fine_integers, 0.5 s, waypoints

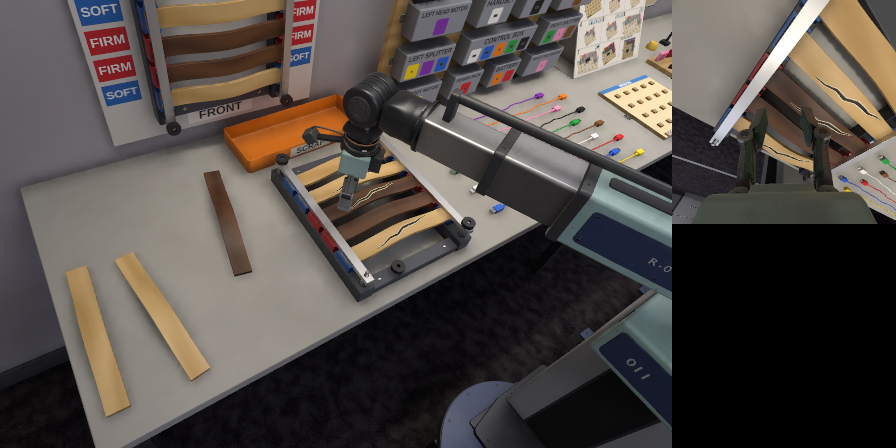R 306 -596 876, 0 0 -100, -73 -68 0, 44. Base. Camera 726 -148 1517, -43 -47 -77, -84 53 14
30560,-59572,87649,-28775,12559,20,4354,0,0,0

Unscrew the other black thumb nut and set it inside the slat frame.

32680,-67326,87651,-17359,26187,28,4357,-8,0,0
